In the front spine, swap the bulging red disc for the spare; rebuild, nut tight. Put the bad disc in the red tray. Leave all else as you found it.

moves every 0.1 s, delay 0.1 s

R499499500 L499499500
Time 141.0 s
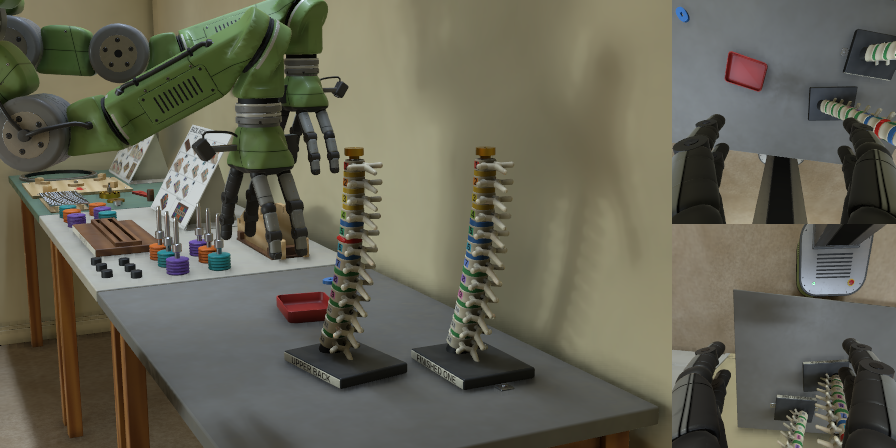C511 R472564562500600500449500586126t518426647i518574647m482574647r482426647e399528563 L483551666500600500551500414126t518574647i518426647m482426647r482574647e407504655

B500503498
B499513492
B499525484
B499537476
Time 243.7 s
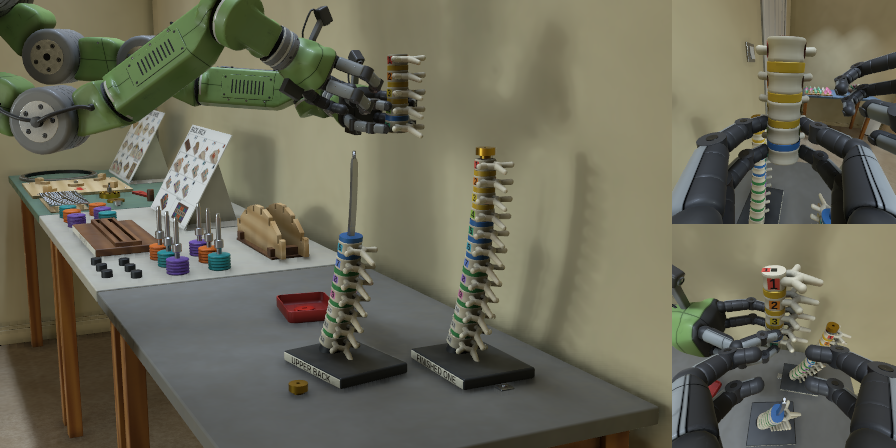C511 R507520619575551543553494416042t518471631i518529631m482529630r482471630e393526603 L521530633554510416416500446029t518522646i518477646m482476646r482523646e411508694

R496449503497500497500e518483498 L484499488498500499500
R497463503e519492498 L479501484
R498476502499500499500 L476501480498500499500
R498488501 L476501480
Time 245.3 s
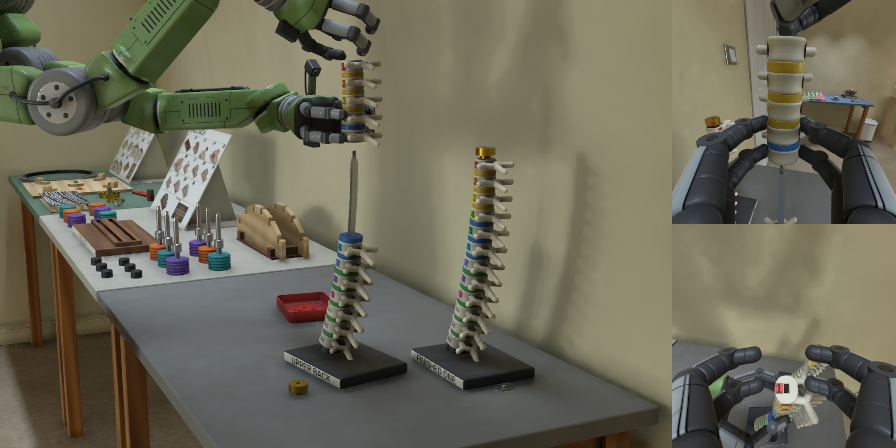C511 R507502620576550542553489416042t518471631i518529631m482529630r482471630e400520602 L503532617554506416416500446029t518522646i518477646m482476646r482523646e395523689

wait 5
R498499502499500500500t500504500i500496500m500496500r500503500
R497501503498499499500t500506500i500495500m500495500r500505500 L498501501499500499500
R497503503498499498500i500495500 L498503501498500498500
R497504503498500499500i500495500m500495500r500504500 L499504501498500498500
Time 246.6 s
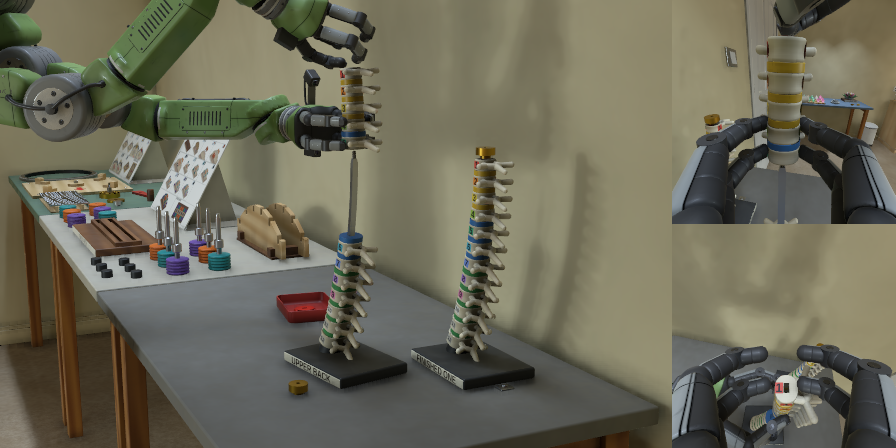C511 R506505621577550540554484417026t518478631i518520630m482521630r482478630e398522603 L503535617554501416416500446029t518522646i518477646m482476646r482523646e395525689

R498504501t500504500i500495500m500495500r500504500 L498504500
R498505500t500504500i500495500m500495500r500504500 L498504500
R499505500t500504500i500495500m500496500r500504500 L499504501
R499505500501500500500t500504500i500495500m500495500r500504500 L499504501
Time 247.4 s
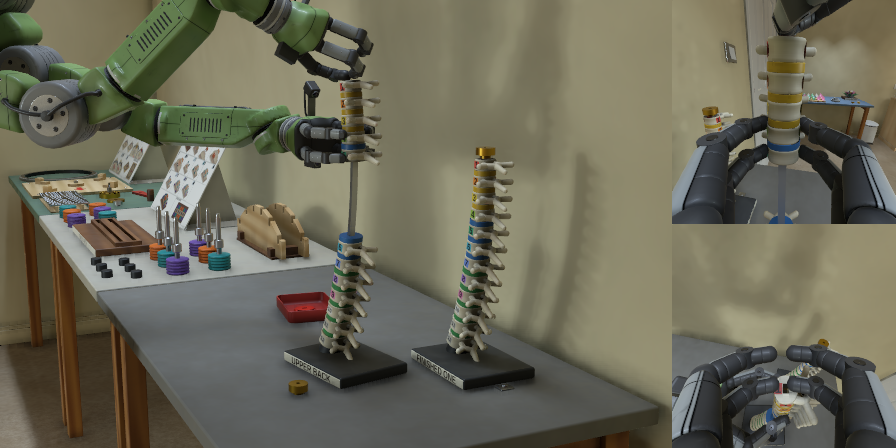C511 R506510620577550541554486417007t518487631i518510630m482510631r482487631e396524603 L503539617554502416416500446029t518522646i518477646m482476646r482523646e395526689

R499505500t500502498i500495498m500495497r500505497 L499504500
R499505500501500500500t500500499i500499500m500499500r500501500 L498505500
R499505500t500503499i500496498m500496498r500504498 L498505501t501485494i499521493m499522492r499478492
R499505500t500505498i500494497m500494497r500507497 L498504501501500500500
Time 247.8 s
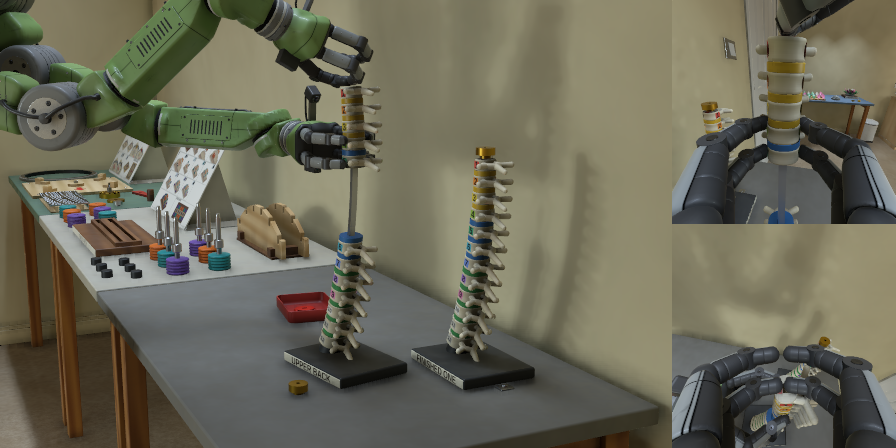C511 R506513620577549541554486417003t518488629i518508629m482507630r482491629e395525603 L503542617554503416416500446029t518522646i518477646m482476646r482523646e395526689

R498504500500500501500t500500501i500501501m500502501r500500501 L498504500
R498504500501500501500t500500502i500504502m500504502r500498502 L498504500
R499504500 L498504501500500501500
R499504500i500503501 L498504501501500501500
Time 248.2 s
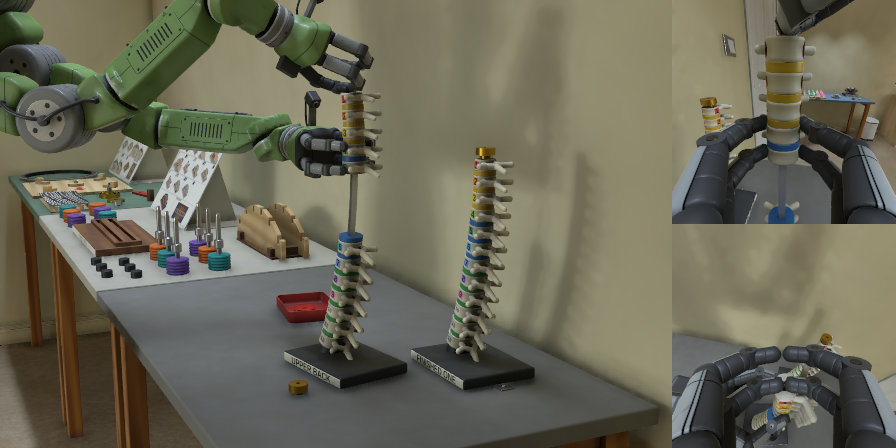C511 R506515620576550542554488417002t518490630i518508630m482508630r482491630e395526603 L503544617554504416416500446029t519521646i518477646m482476646r482523646e396527689

R499504500 L498503501
R498505500501500500500 L498504500
R499505500 L498505501501500500500
R499504500 L498504501
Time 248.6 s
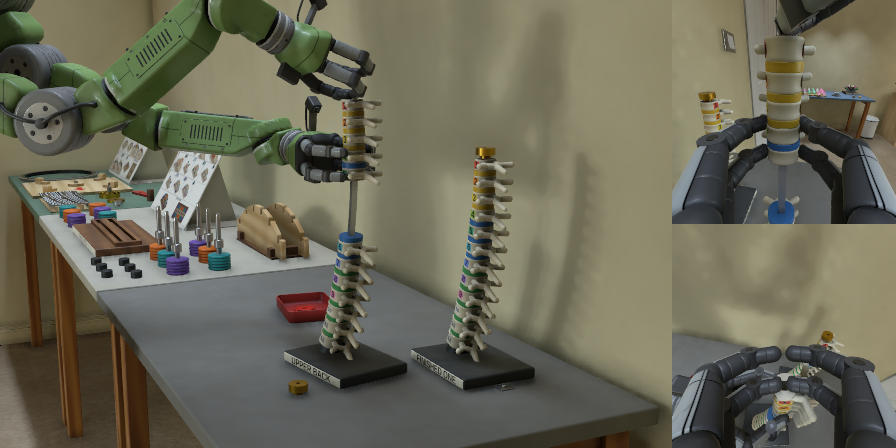C511 R507518619576550542554489416003t518490631i518510630m482509631r482491630e394527603 L503546617554506416416500446029t519521646i518477646m482476646r482523646e396527688

R499504500501500501500 L498504501
R498504501 L498504501500500501500
R498504501 L498504501
R499505500 L498504501501500500500
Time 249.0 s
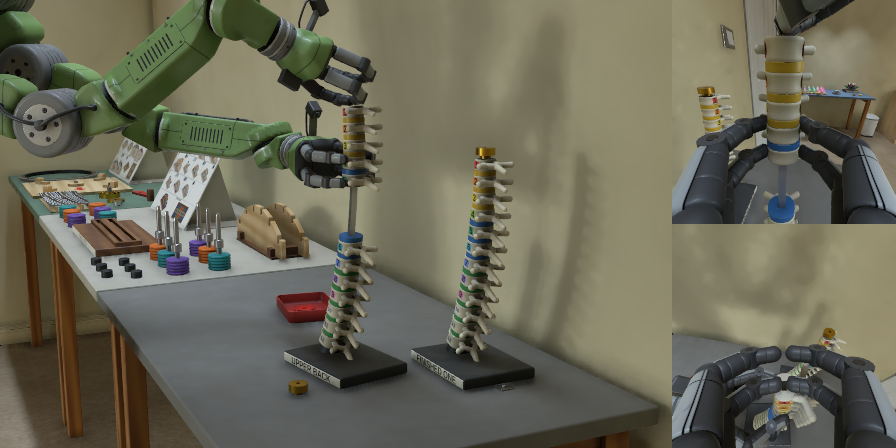C511 R507520619575550543554490416003t518490631i518510630m482509631r482491630e394528603 L503549617554507416416500446029t519521646i518477646m482476646r482523646e396527688

R499505500501500500500 L498504501501500500500
R498504500 L498504501
R498504500 L498504501
R499504500500500501500 L498504501501500501500
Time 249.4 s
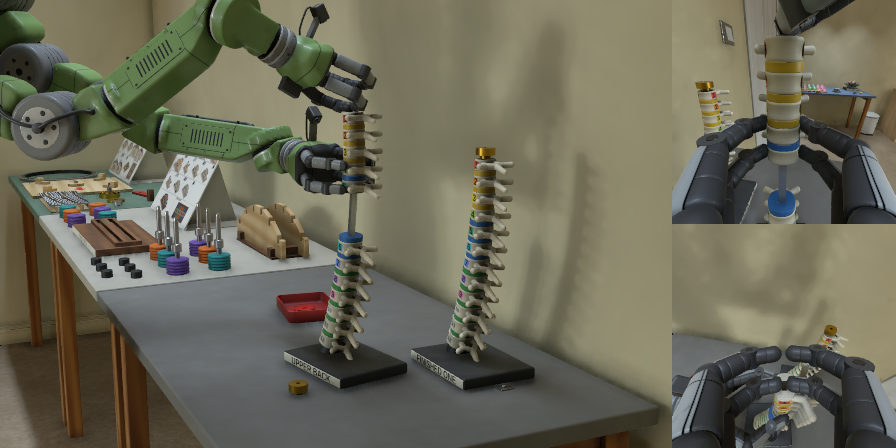C511 R507522619575550543554491416003t518490631i518510630m482509631r482491630e393529603 L503551617554508416416500446029t519521646i518477646m482476646r482523646e397527688

R499504500501500501500 L498503501
R499504500 L498503500
R499505500 L498504500
R498505500 L498504501501500500500
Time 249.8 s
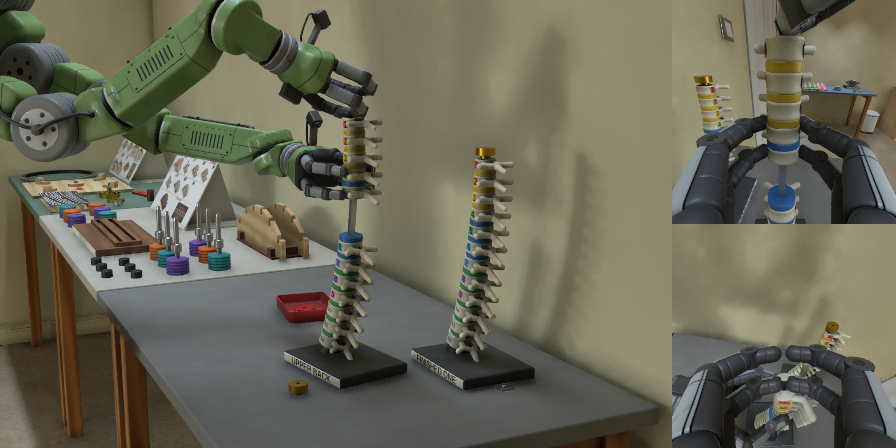C511 R507525619575550544554492416003t518490631i518510630m482509631r482491630e393529603 L503553617553509416416500446029t519521646i518477646m482476646r482523646e397527688

R498505500501500500500 L498505501
R499504500 L498504501
R499504501501500501500 L498503501501500501500
R499504501 L498503501
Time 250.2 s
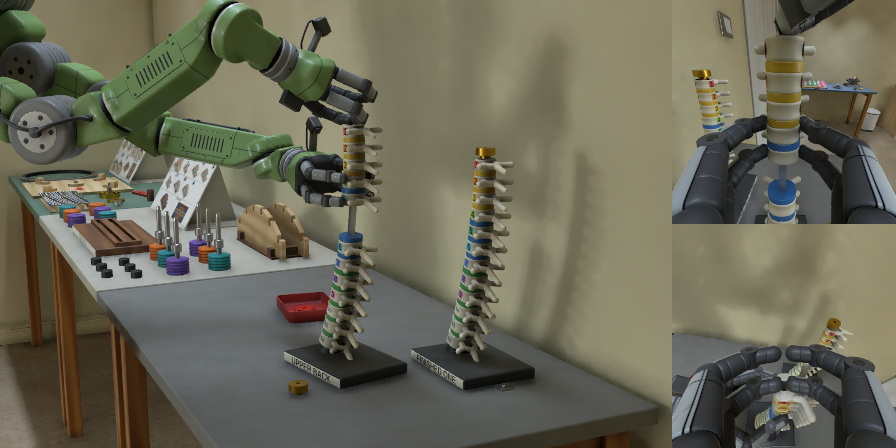C511 R507527619575550544554494416003t518490631i518510630m482509631r482491630e392530603 L503556617553511416416500446029t519521646i518477646m482476646r482523646e397528688

R499504500 L498504501
R498504500 L498504501
R498504500501500500500 L498504501501500500500
R499504500 L498504501
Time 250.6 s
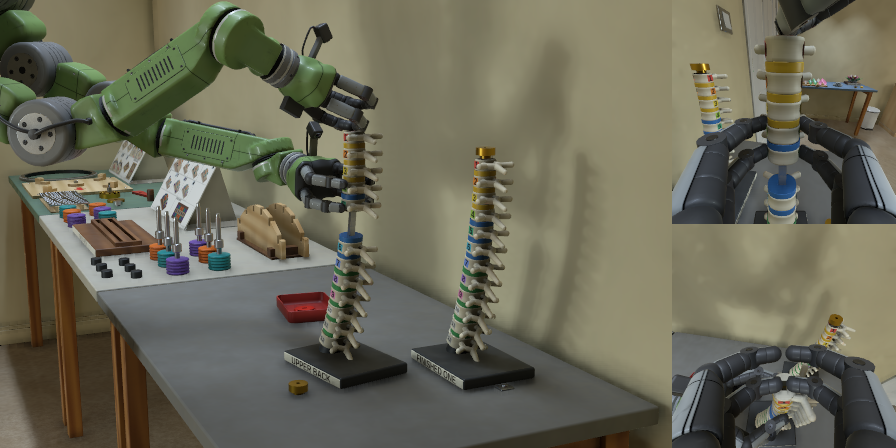C511 R507530618574550545554495416003t518490631i518510630m482509631r482491630e392531603 L503558617553512416416500446029t519521646i518477646m482476646r482523646e398528688

R499504501 L498504500
R499504501501500501500 L498504501500500501500
R498505501 L498504501501500501500
R498505500 L499504500
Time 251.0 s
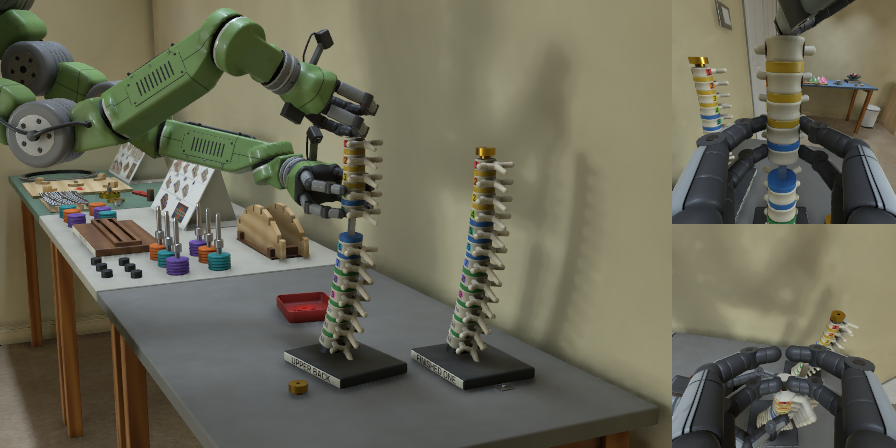C511 R507532618574550545554497416003t518490631i518510630m482509631r482491630e391531603 L503561617553513416416500446029t519521646i518477646m482476646r482523646e398528688

R498505500 L498503501
R499504500501500500500 L498503501
R499504500 L499505501501500501500
R499504501 L498504501
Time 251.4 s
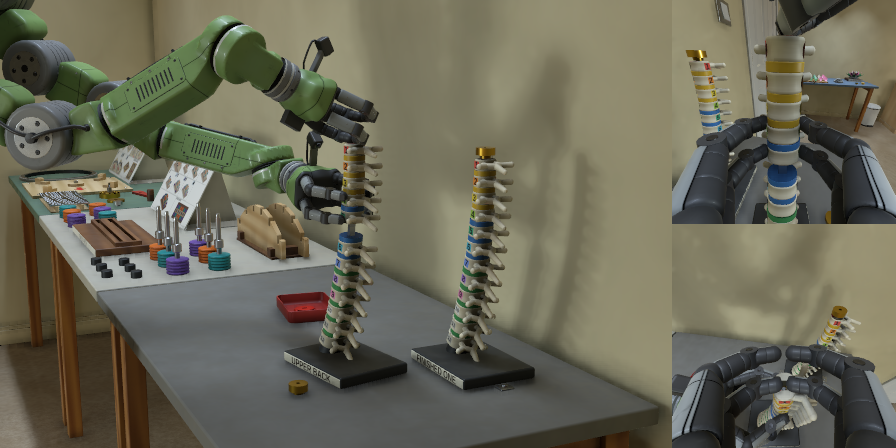C511 R507534618573550546554497416003t518490631i518510630m482509631r482491630e391532603 L503563618553514416416500446029t519521646i518476646m482476646r482523646e398528688

R499505501 L498504501
R499504501501500501500
hold
R498499500500500500500 L499499500
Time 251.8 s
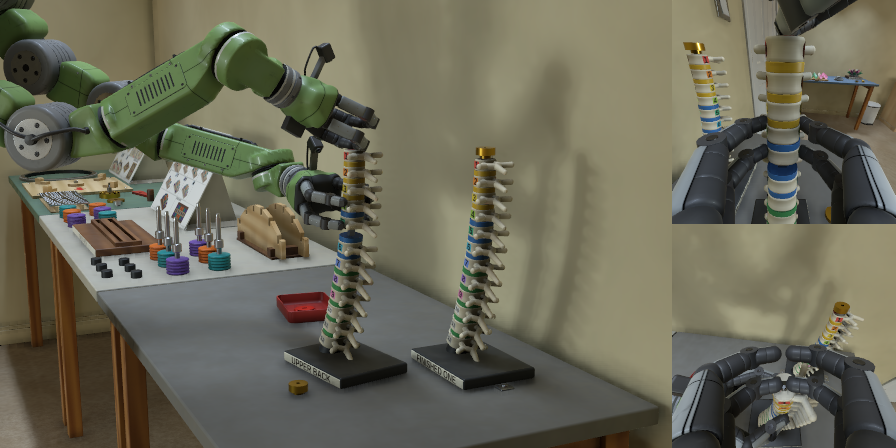C511 R508536618573550546554499416003t518490631i518510630m482509631r482491630e391533603 L503565618553515417416500446029t519521646i518476646m482476646r482523646e399528688

hold
hold
R496492499t500495500i500506500m500506500r500494500 L499500500
R493486495499500500500t500489500i500511500m500511500r500489500 L498502501501500500500
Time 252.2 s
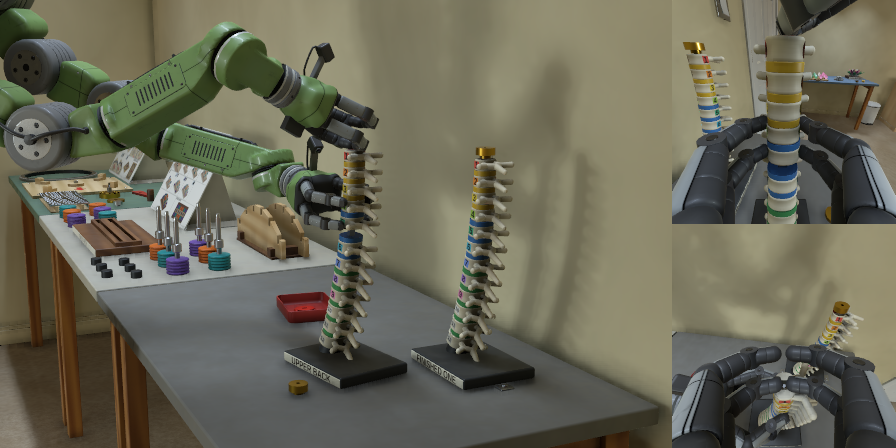C511 R507536618573550546554499416004t518490631i518510630m482510631r482490630e391533603 L503565618553515417416500446029t519521646i518477646m482476646r482523646e399528688

R490489485497497501500t500484501i500516500m500516500r500484500 L498504501
R488497473494495502500t500484501i500516500m500516500r500484500 L498504501
R485506459491492503500 L498503501500500501500
R482512448489489504500 L498504501
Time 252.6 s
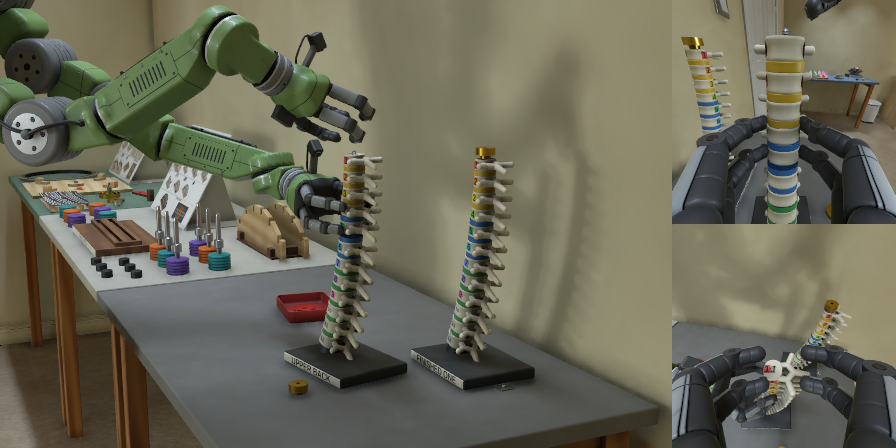C511 R503534609570555547559494419038t518472632i518526630m482526631r482474630e391531601 L502567618553516417416500446029t519521646i518476646m482476646r482523646e399528688

R481515443487488504500 L499502500501500500500
R480517443486487505500t500500499 L499501500
R480522447486486506500
R481530455485484506500
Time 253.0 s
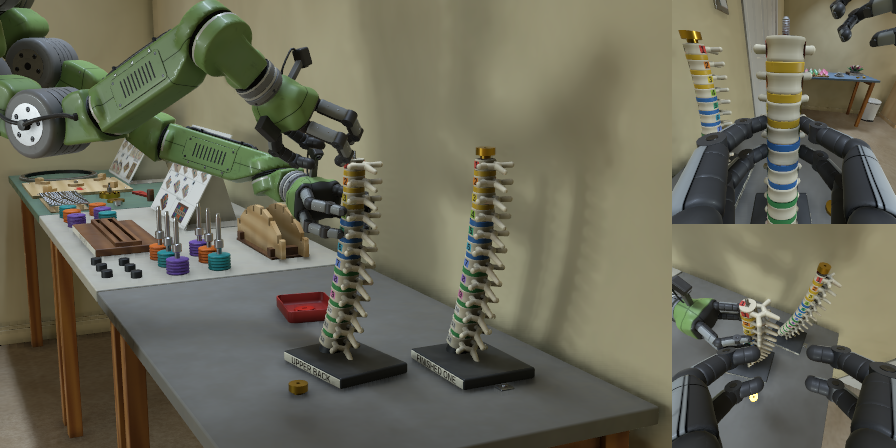C511 R495541584557567547573484434045t518470631i518530630m482530631r482470630e395527592 L502569618553517417416500446029t519521646i518476646m482476646r482523646e400528688

R483541474485482507500
R486550494485482507500
R490554512486482507500
R493555524488483507500
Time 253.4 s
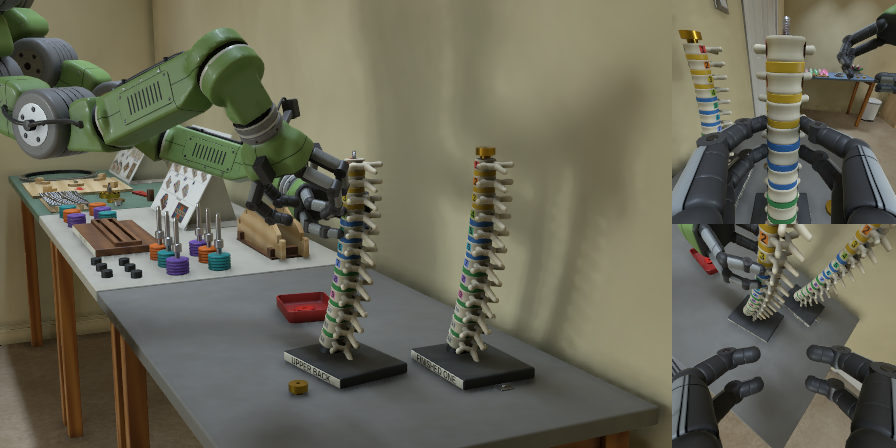C511 R488561575538582544590480460044t518470631i518530630m482530631r482470630e400526587 L502569618553517417416500446029t519521646i518476646m482476646r482523646e400528688

R494556527487482507500e507519514 Lt500486495i500522492e502498499
R495558525485481507500
R496559521482480506500
R495560517480478506500
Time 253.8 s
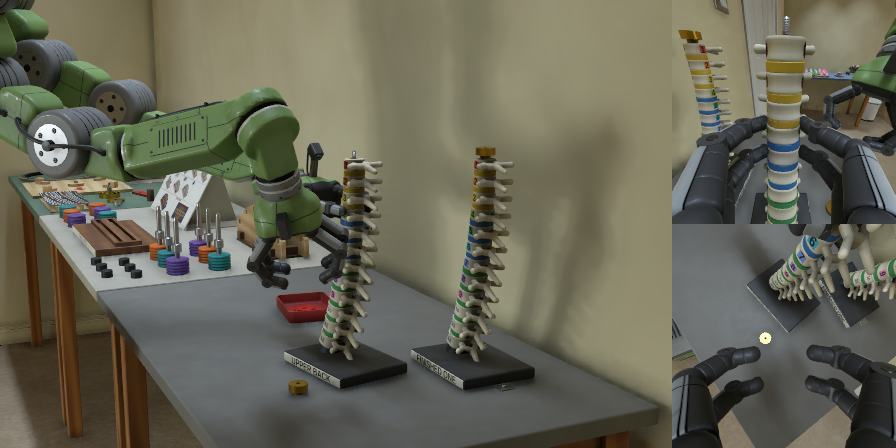C511 R485587585517593533598485491044t518470631i518530630m482530631r482470630e402534592 L502569618553517417416500446029t519521646i518477646m482477646r482523646e400528688

R495560514479477506500
R496558512478477505500
R497551508483483503500
R497541505489490502500
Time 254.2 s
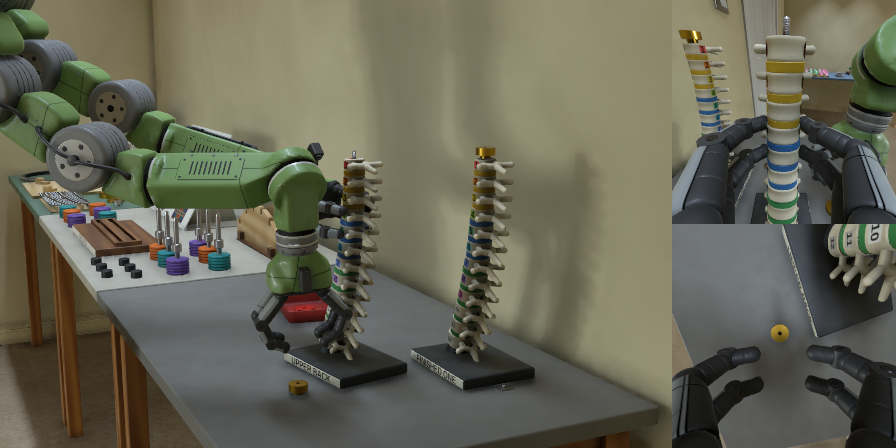C511 R483613590501600507596497528044t518470631i518530630m482530631r482470630e406540599 L502569618553517417416500446029t519521646i518477646m482477646r482523646e400528688

R498528502494495500500 L498499500
R499516501
R499507500
hold
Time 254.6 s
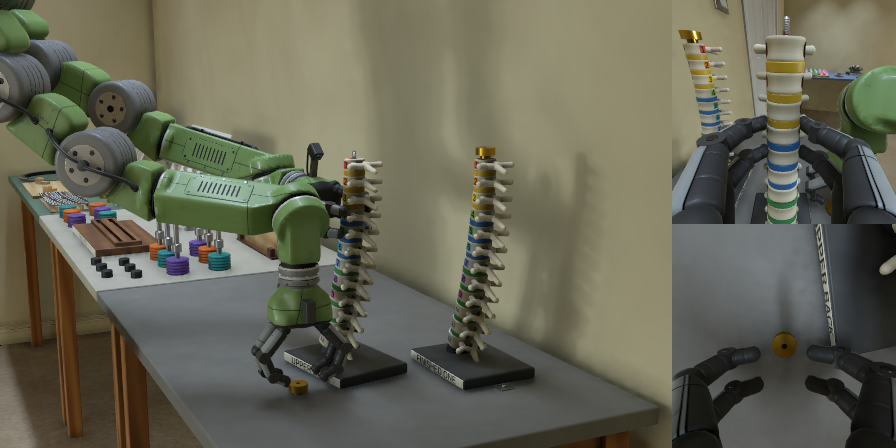C511 R483625591500600500594500535044t518470631i518530630m482530631r482470630e408542602 L502569618553517417416500446029t519521646i518477646m482476646r482523646e400528688

hold
R499499500500500500500
hold
R499500501t500503500i500497500m500497500r500503500
R499505500500499500500t500503499i500497499m500497499r500503499
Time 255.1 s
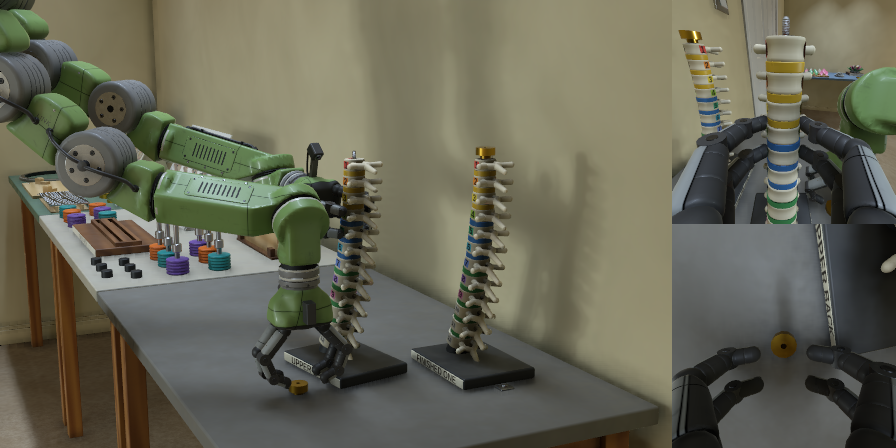C511 R483625591500600500594500535044t518470631i518530630m482530631r482470630e408542601 L502569618553517417416500446029t519521646i518477646m482476646r482523646e400528688

R499510500t500502500i500498500m500498500r500502500
R499512500500499500500t500502499i500497499m500497499r500503499
R499510500t500504499i500494498m500493498r500506498
R499505500t501500500i500500501m500500501r500500501
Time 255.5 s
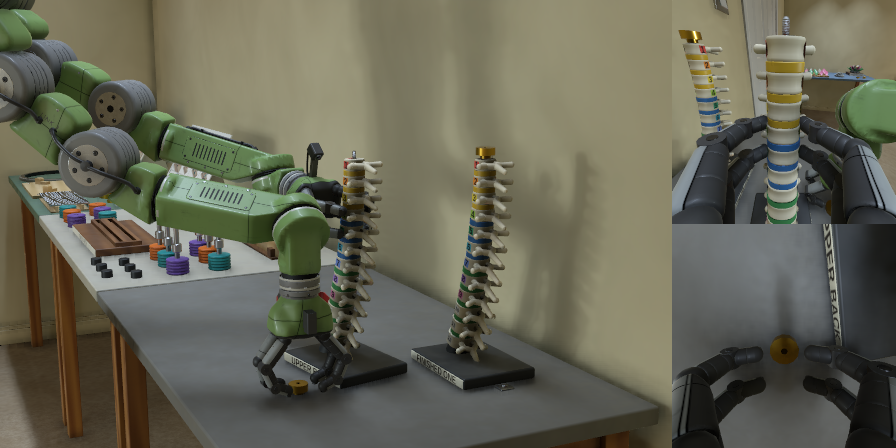C511 R483629591500600500593500536039t518473630i518527630m482527630r482473630e410542601 L502569618553517417416500446029t519521646i518477646m482476646r482523646e400528688

Rt500499501m500502501
Rt500498501
hold
Rr500499500
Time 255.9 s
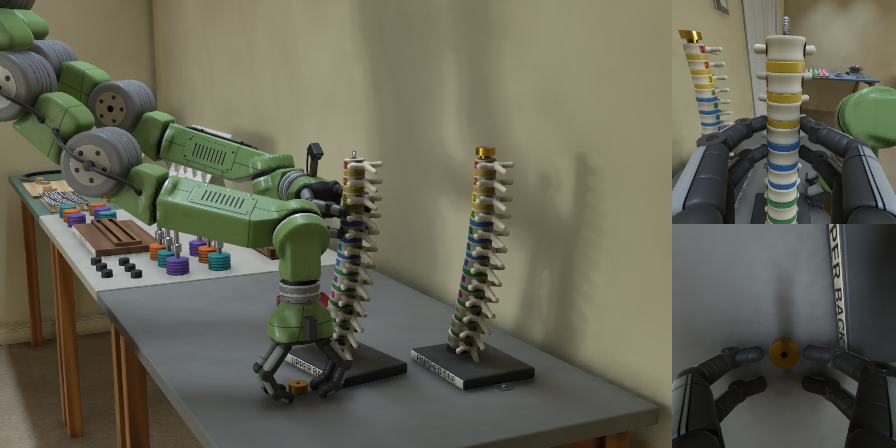C511 R483630590500600500593500536038t518473631i518527631m482527631r482473631e410542601 L502569618553517417416500446029t519521646i518477646m482476646r482523646e400528688

hold
hold
R500499500
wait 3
R499499501t500506500i500494500m500494500r500506500
R499499501500501500500t500512500i500489500m500489500r500511500
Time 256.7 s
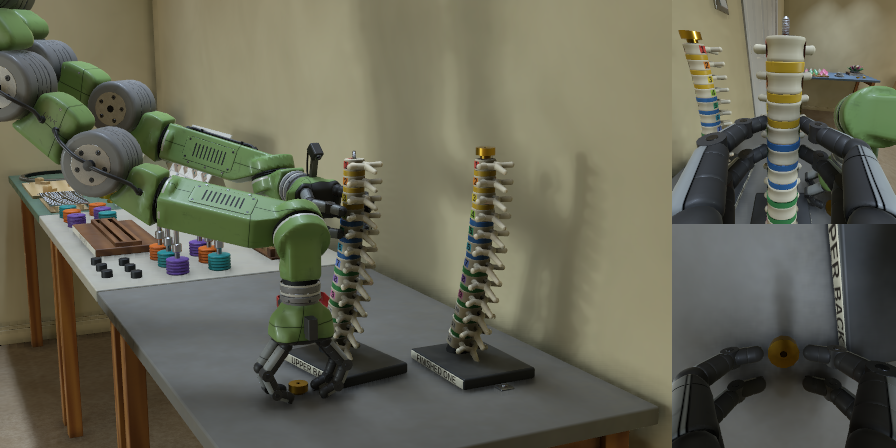C511 R483630590500600500593500536038t518473631i518527631m482527631r482473631e411542601 L502569618553517417416500446029t519521646i518477646m482476646r482523646e400528688

Rt500511500i500488500m500488500r500512500
Rt500508500i500495500m500495500r500505500
Rt500495499i500498499m500498500r500502500
Rt500497497i500494496m500498498r500503498
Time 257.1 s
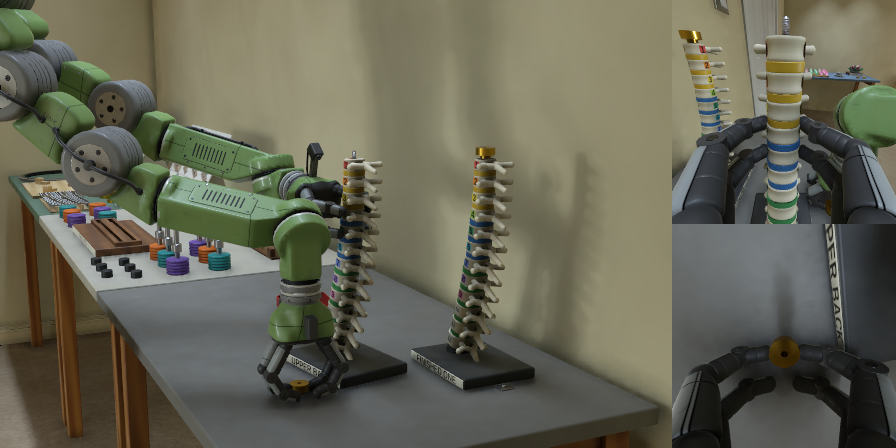C511 R483630590500600500594500535024t518482632i518521632m482517631r482483631e411542601 L502569618553517417416500446029t519521646i518477646m482476646r482523646e400528688

Rt500500496i500489494m500493496r500507496
R499497500t500506497i500489495m500491495r500509495
R499490500500499500500i500492497
R499481500500497500500t500509497i500490497m500494498r500506498
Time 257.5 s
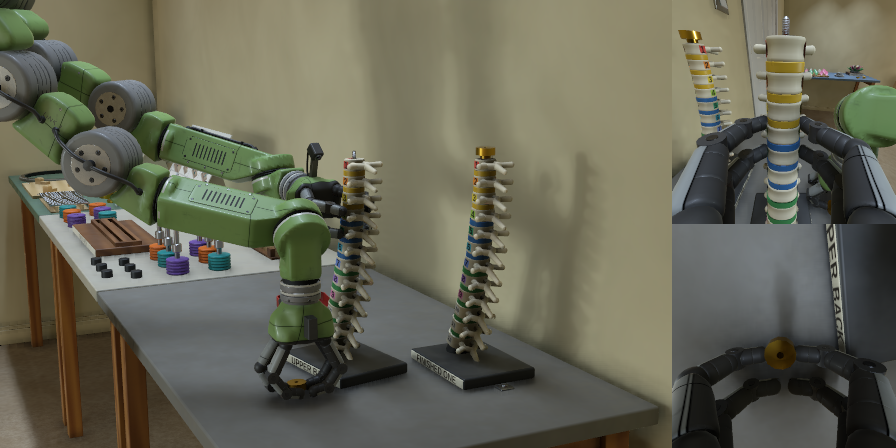C511 R483630590500600500594500535023t518478630i518517630m482510627r482490627e411542601 L502569618553517417416500446029t519521646i518477646m482476646r482523646e400528688

R502471497499488499500t500509497i500489496r500505499
R505464493499477499500t500509497i500488496m500497500
R508461489498466499500i500487495
R509461488497458498500
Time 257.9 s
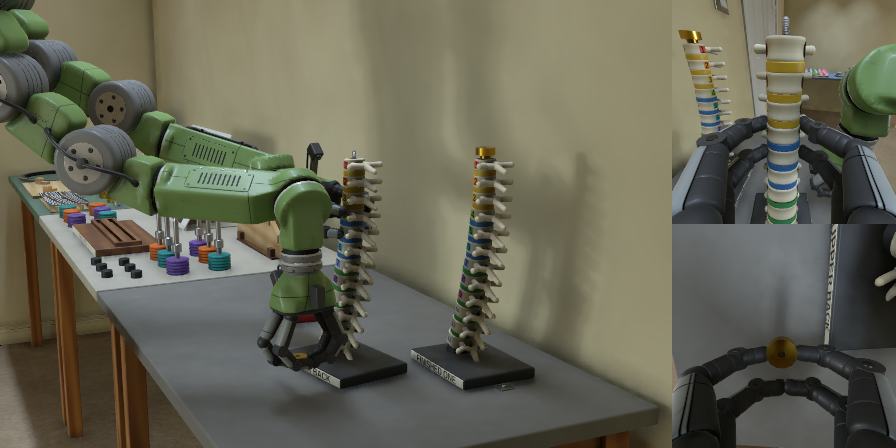C511 R485617588502600499582499558022t518479631i518518631m482507626r482494626e408541601 L502569618553517417416500446029t519521646i518477646m482476646r482523646e400528688

R507463489497455498500
R503463490496455498500
R495466494497455498500
R486470499497454498500
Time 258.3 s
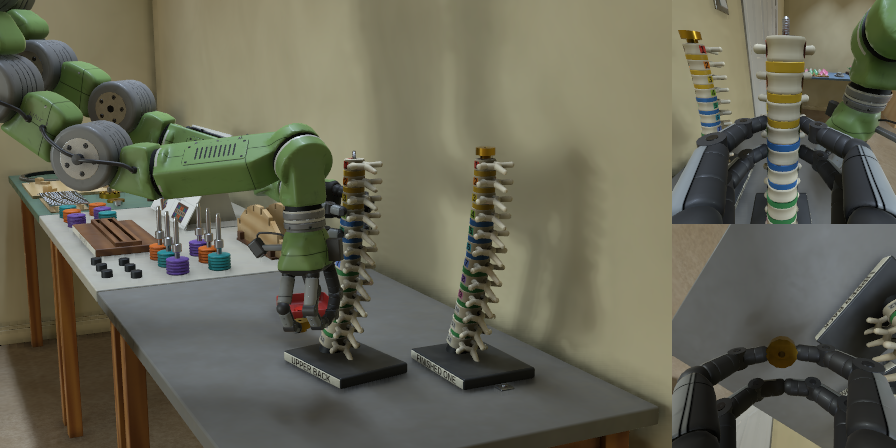C511 R488601583507600497528501596022t518479631i518518632m482507626r482494627e407540600 L502569618553517417416500446029t519521646i518477646m482476646r482523646e400528688

R477473504497454499500e479510503 Le502498499
R469476508497455500500
R462479513497455500500
R459480517497455500500
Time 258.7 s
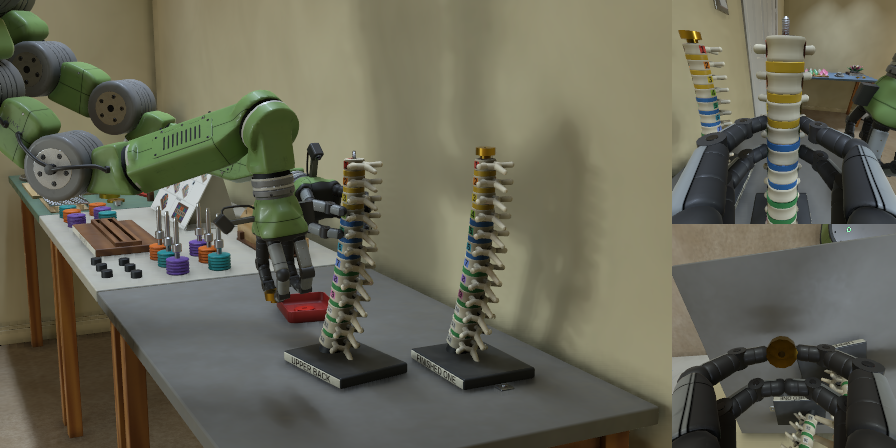C511 R477589585511599499460506592022t518479631i518518632m482507626r482494627e398543601 L502569618553517417416500446029t519521646i518477646m482476646r482523646e400528688

R465477520497454500500
R475473521496455500500 Li501523491m501522492r501479492
R490466521495455500500
R504460522495455500500
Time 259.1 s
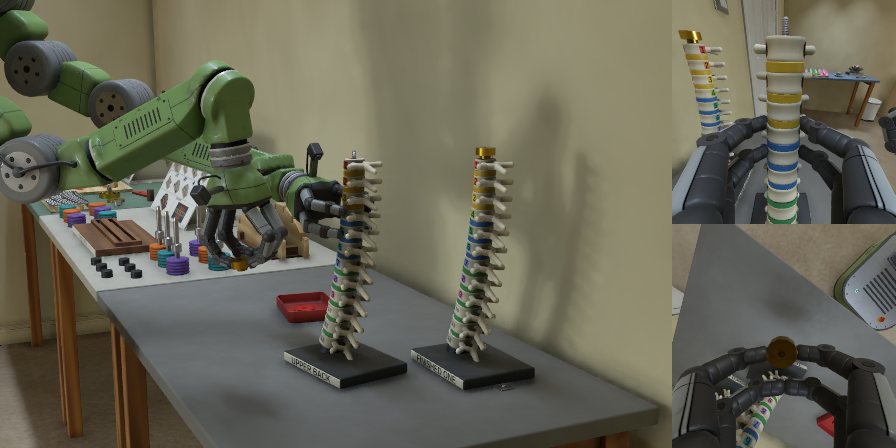C511 R464579593513599500411511545022t518479631i518518632m482507627r482494627e385545604 L502569618553517417416500446029t519521646i518477646m482476646r482523646e400528688

R519455522494456500500e525470502 Le501500500
R530452521494458499500
R535449521494459498500
R536450521494460498500
